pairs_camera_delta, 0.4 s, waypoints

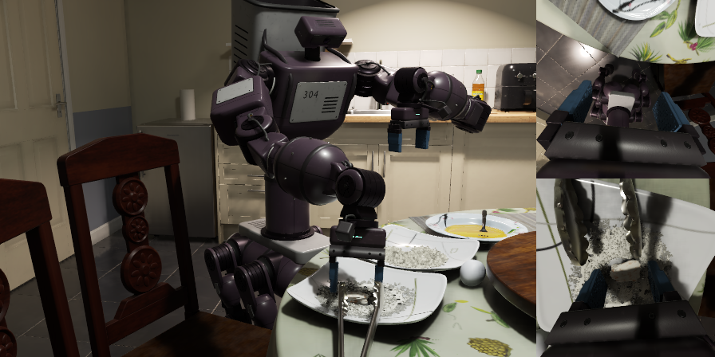R 153 190 881, -7 99 -11, -98 -4 20, 64. L 380 -89 1361, 2 98 19, -84 12 -53, 94. Camera 391, -2 -98 -19

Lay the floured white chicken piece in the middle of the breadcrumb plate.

R: position x=-1 y=+8 z=+0 rotation rx=-0.1 ry=+0.0 rz=+0.0 | L: position x=+0 y=+0 z=+0
